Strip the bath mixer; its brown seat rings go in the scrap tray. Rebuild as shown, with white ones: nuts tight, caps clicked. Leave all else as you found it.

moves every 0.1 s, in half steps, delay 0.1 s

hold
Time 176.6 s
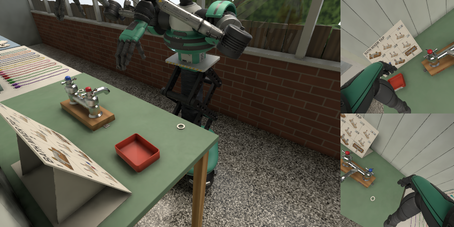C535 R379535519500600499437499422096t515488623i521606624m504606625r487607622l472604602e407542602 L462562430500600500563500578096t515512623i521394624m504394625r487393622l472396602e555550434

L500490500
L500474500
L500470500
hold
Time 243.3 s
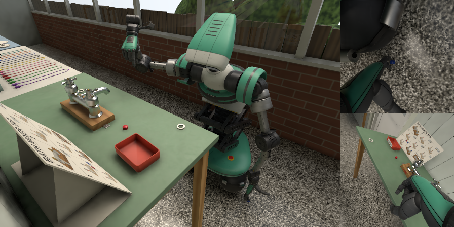C535 R449594511500600500485500401018t515524624i515570625m506544574r490540566l479539559e449619574 L640819457559566454557426465096t514536606i527357597m504377618r487369605l469375583e623686453

Lm500502503
Lm500500502
Lm500497500
Lm500497500
hold
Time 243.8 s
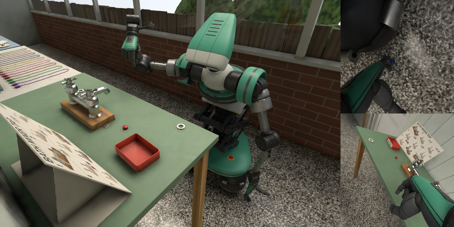C535 R449594511500600500485500401018t515524624i515570625m506544574r490540566l479539559e449619574 L640819457559566454557426465096t514536606i527357597m504377622r487369605l469375583e623686453

hold
L502504499
L501508498
L501512498
L503512495
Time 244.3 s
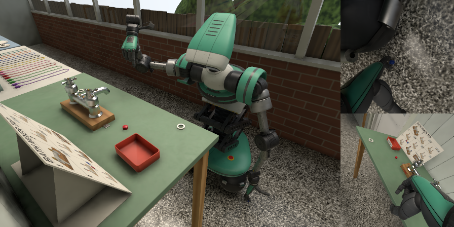C535 R449594511500600500485500401018t515524624i515570625m506544574r490540566l479539559e449619574 L640821457559566454557425465096t514536606i527357597m504377622r487369605l469375583e622687455

L501512498
L503510497
hold
hold
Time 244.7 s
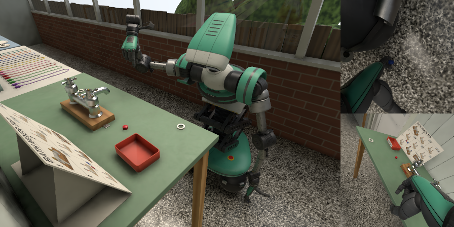C535 R449594511500600500485500401018t515524624i515570625m506544574r490540566l479539559e449619574 L640823457559566454557426465096t514536606i527357597m504377622r487369605l469375583e620689459

hold
L499502498
L499506498
L500508500
L501510502
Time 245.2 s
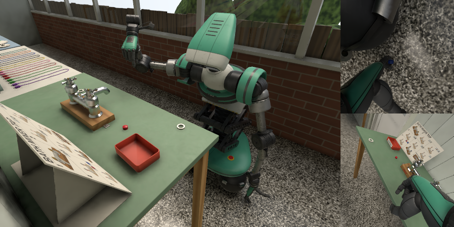C535 R449594511500600500485500401018t515524624i515570625m506544574r490540566l479539559e449619574 L640824456559567454557426465096t514536606i527357597m504377622r487369605l469375583e619690461

L500510500
L498510501
L502508499
L500508500
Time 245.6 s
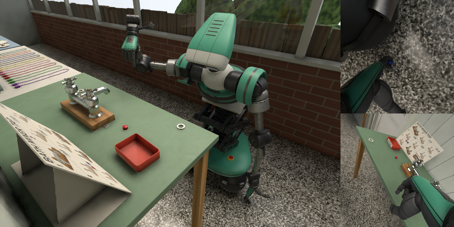C535 R449594511500600500485500401018t515524624i515570625m506544574r490540566l479539559e449619574 L640826456559567454557426465096t514536606i527357597m504377622r487369605l469375583e617692467

L500506500
hold
L502498499m500498499
Lm500496499
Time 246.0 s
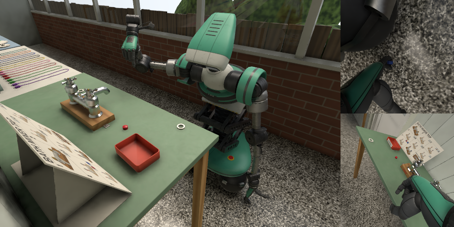C535 R449594511501600500485500401018t515524624i515570625m506544574r490540566l479539559e449619574 L640827456559567454557426465096t514536606i527357597m504378622r487369605l469375583e616693470

Lm500495498
Lm500497499
hold
hold
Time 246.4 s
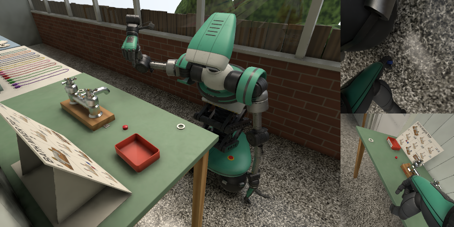C535 R449594511500600500485500401018t515524624i515570625m506544574r490540566l479539559e449619574 L640827456559567454557426465096t514536606i527357597m504376622r487369605l469375583e616693469

L500498500m500498499
L500496500
hold
Lm500501500
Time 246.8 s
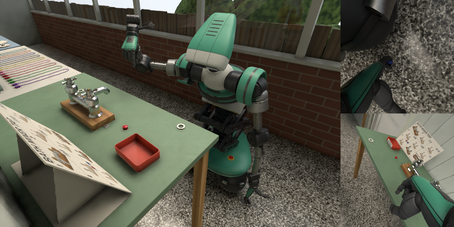C535 R449594511500600500485500401018t515524624i515570625m506544574r490540566l479539559e449619574 L640826456559567454557426465096t514536606i527356596m504375621r487369605l469375583e617692467

hold
Lm500502501
Li500501502
Li499502503
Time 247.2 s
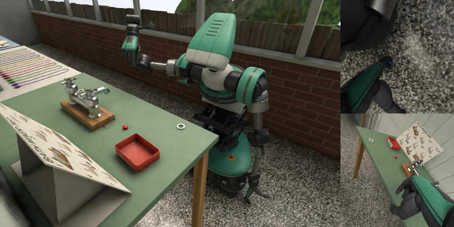C535 R449594511500600500485500401018t515524624i515570625m506544574r490540566l479539559e449619574 L640826456559567454557426465096t514536606i527356596m504376621r487369605l469375583e617692467

hold
Li499504505
Li498504505m500499500
Li498506505m501498499
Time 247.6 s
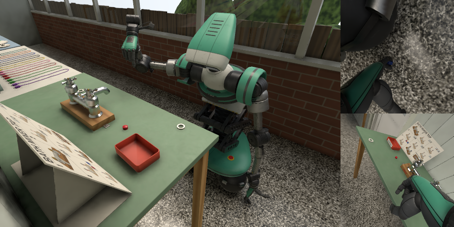C535 R449594511500600500485500401018t515524624i515570625m506544574r490540566l479539559e449619574 L640826456559567454557426465096t514536606i526359600m504377622r487369605l469375583e617692467

hold
Lm503497498
Li497500500m504495497
Lm505494497
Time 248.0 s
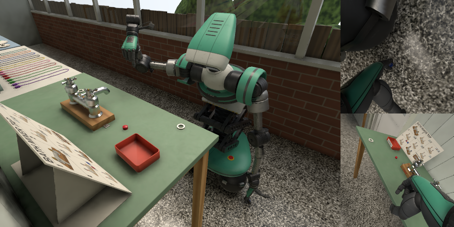C535 R449594511500600500485500401018t515524624i515570625m506544574r490540566l479539559e449619574 L640826456559567454557426465096t514536606i527364606m503378622r487369605l469375583e617692467

Lm505493497
Lm505494497
Lm505495498
hold
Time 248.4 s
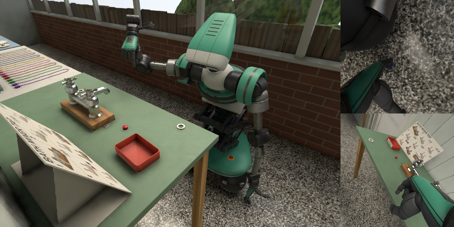C535 R449594511500600500485500401018t515524624i515570625m506544574r490540566l479539559e449619574 L640826456559566454557426465096t514536606i527363604m504376621r487369605l469375583e617692467

L500498500
L500496500
L499492498m504497498
L499490498
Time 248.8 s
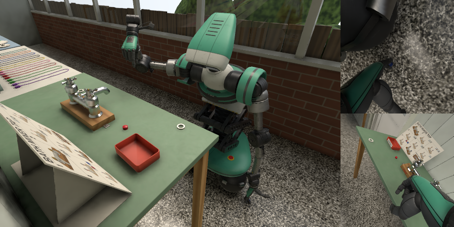C535 R449594511500600500485500401018t515524624i515570625m506544574r490540566l479539559e449619574 L640826456559567454557426465096t514536606i528363604m504375622r487369605l469375583e618691465

L499486498
L501482502m504496498
L500476500
L502470499
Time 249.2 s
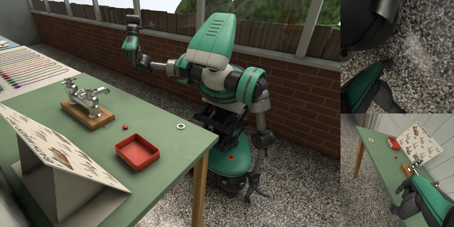C535 R449594511500600500485500401018t515524624i515570625m506544574r490540566l479539559e449619574 L640823456559566454557426465096t514536606i528363604m504376621r487369605l469375583e621688457

L500476500
L500488500
hold
hold
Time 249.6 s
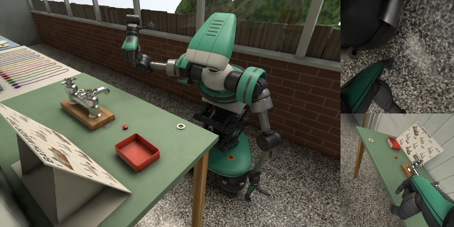C535 R449594511500600500485500401018t515524624i515570625m506544574r490540566l479539559e449619574 L640819456559567454557426465096t514536606i528363604m504375621r487369605l469375583e624685453

hold
L501474496500496500500
L501446489500490500500m504497498
L503426481500486500500
